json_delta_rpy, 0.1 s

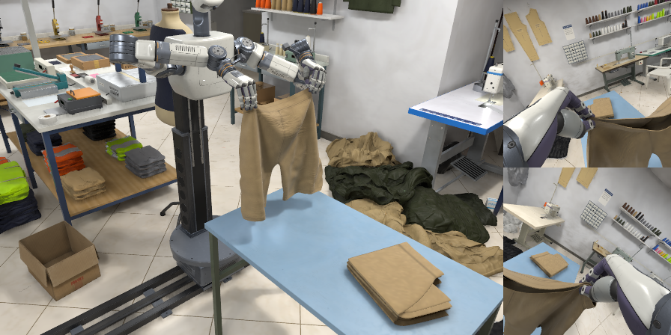R 588 -159 1258, 34 9 -93, 94 0 35, 0, tips 16 40 126, 23 53 127, 4 48 125, -13 47 122, -28 49 110. L 588 153 1257, 31 -42 -85, -94 0 -34, 0, tips 16 -38 125, 22 -51 126, 6 -50 127, -13 -47 122, -28 -49 109. Base. Camera 1642 -1058 1725, -68 58 -46, 65 76 0

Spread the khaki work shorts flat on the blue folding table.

{}
